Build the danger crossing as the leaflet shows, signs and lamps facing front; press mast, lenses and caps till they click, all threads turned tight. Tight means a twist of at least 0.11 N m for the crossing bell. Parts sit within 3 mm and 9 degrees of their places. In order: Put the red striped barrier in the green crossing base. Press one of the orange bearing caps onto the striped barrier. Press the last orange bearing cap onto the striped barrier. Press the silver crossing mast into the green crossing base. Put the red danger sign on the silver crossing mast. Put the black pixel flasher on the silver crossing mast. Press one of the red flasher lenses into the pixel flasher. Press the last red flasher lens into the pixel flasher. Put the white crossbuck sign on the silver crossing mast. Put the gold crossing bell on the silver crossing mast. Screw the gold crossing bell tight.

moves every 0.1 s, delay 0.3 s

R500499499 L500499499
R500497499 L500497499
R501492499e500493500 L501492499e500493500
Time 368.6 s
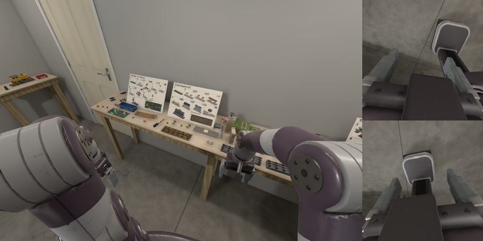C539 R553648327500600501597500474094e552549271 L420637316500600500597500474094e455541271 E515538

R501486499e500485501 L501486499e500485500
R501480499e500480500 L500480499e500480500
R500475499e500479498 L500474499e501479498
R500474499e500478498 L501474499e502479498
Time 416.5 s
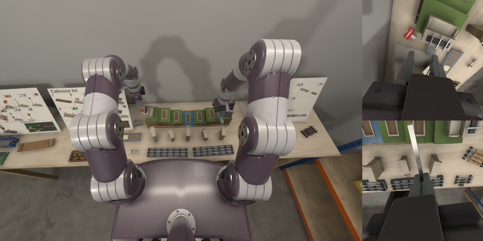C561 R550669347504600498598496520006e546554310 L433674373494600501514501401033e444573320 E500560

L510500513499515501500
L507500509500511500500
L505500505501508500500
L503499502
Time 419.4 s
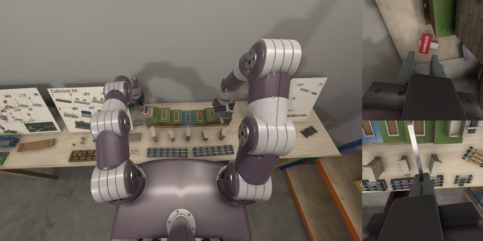C561 R550669347504600497598496520006e547554310 L422706386495600501468499405033e437607331 E500560

hold
L501499498
hold
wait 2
L499505499
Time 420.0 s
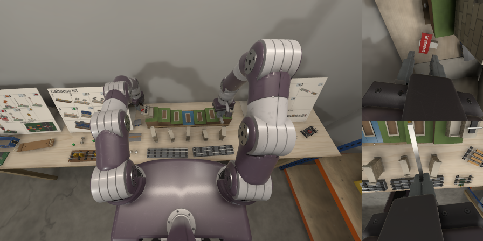C561 R550669347504600497598496520006e546554310 L422706385495600501468500405033e437606331 E500560

L498511499501501500497
L498514498
L498513498
L499511499
L500509499
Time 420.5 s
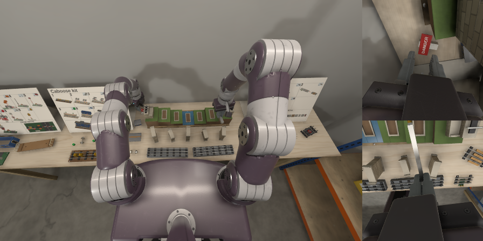C561 R550669347504600497598496520006e546554310 L421709385495600502467500406030e436610331 E500560

L500505499
hold
hold
L501499499500500500470
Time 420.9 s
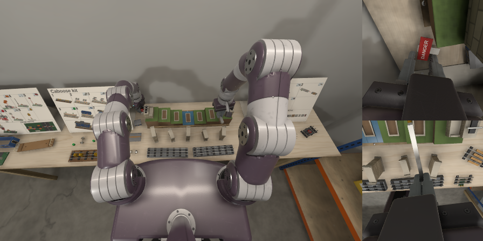C561 R550669347504600497598496520006e546554310 L421715385495600502467500406030e436614331 E500560

hold
hold
hold
hold
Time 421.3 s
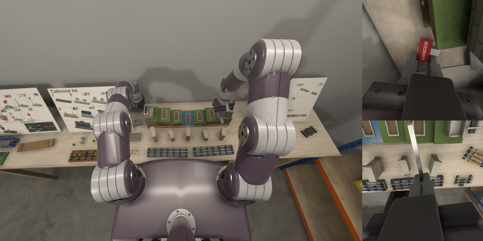C561 R550669347504600497598496520006e546554310 L421715385495600502467500406020e436614331 E500560

hold
L501490498
L501482498
L502475500500502502500
L503473500500504504500
L504471501500508507500
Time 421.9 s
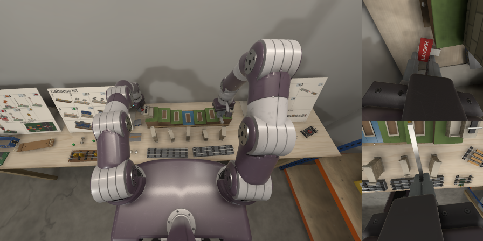C561 R550669347504600497598496520006e547554310 L421711385495600502467500406020e436610331 E500560

L504470502500511509500
L506470502501511509500
L508470501501508507500
L511469499500504504500
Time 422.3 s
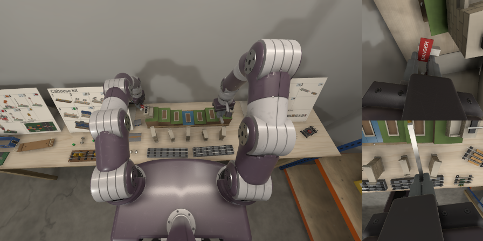C561 R550669347504600497598496520006e546554310 L423699386486599504457497410020e440599330 E500560

L513469498
L510468496499498499500
L505467492499496498500
L500465489499494497500
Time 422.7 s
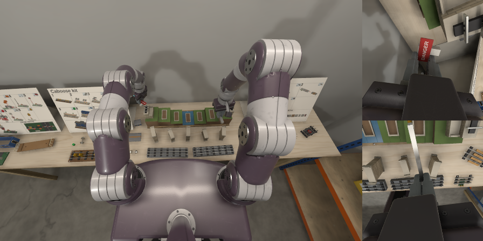C561 R550669347504600497598496520006e546554310 L427686387479598506450495413020e445588328 E500560

L498467487499491496500
L500477486500487496500
L504488485500483497500
L507494485501481498500
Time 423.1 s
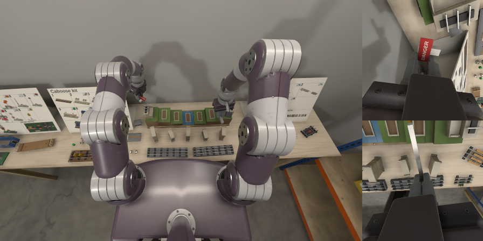C561 R550669347504600497598497520006e546554310 L428672383483598504458496409020e445577323 E500560

L508497486501481498500
L507498486501482498500
L507498485501482498500
L507497485501482498500
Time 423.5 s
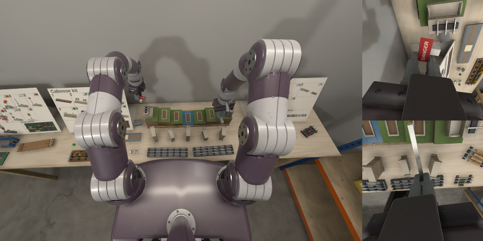C561 R550669347504600497598496520006e546554310 L431669377486599502483499401020e445572320 E500560

L507497486501482497500
L507498486500482497500
L507498486501482498500
L508498486501482498500
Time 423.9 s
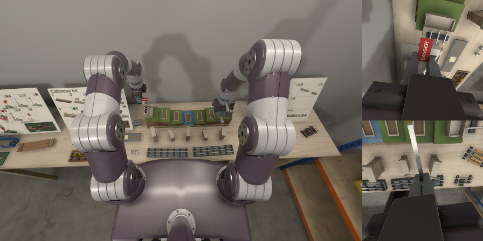C561 R550669347504600497598496520006e546554310 L434669371489599500510501401020e446569317 E500560

L508498486501482498500
L507497486501482498500
L507497486501482497500
L506498488501484497500
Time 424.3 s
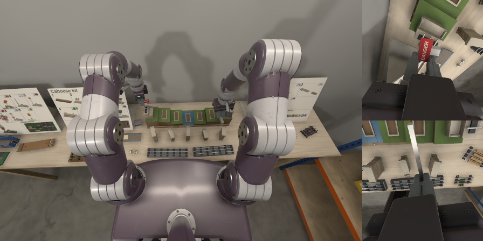C561 R550669347504600497598497520006e546554310 L437668366492600499537502407020e447565314 E500560

L506498489500485498500
L505498490500488499500
L504499493500491499500
L502499496
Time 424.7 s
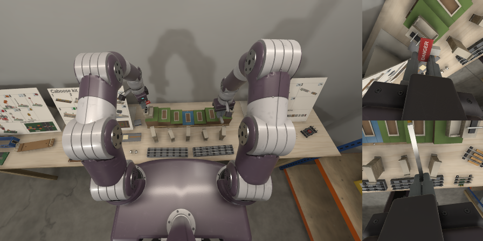C561 R550669348504600497598496520006e546554310 L440667361496600499559502419020e447563311 E500560

hold
hold
hold
B500501500
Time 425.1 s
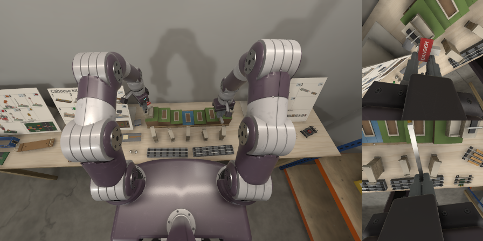C561 R550669348504600497598496520006e546554310 L441667359497600499565501424020e447562310 E500560

B499503500
B498507500
B497512500
B497516501
B496520501
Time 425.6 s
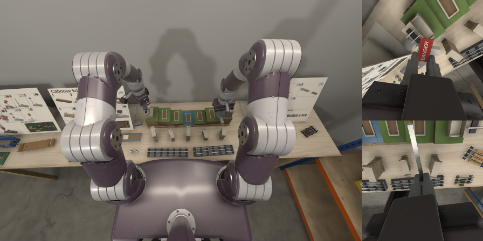C561 R549669347504600497598497520006e546554310 L441667359497600499565501424020e446562310 E500560

B495523501
B494527500
B493531501
B492535501
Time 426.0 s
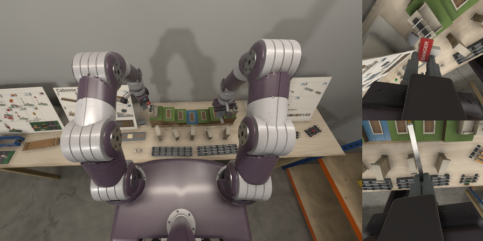C561 R549669347504600497598497520006e546554310 L441667359497600499565501424020e447562310 E500560

B491538501
B491541501
B490545501
B489548501
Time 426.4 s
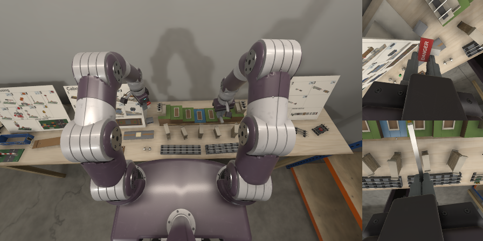C561 R550669347504600497598497520006e546554310 L441667359497600499565501424020e447562310 E500560

B488551501
B488554502
B488556502
B487559502
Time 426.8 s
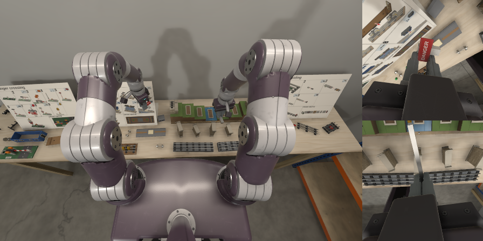C561 R549669347504600497598497520006e546554310 L441667359497600499565501424020e447562310 E500560

B486561501
B485564501
B485566502
B485568502
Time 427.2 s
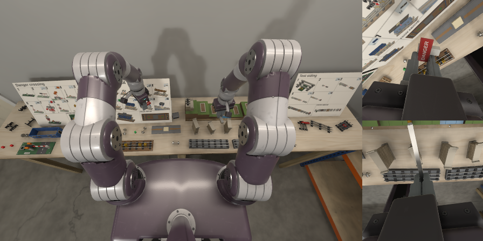C561 R549669347504600497598497520006e546554310 L441667359497600499565501424020e447562310 E500560

B485569502
B484570502
B483571502
B483572502
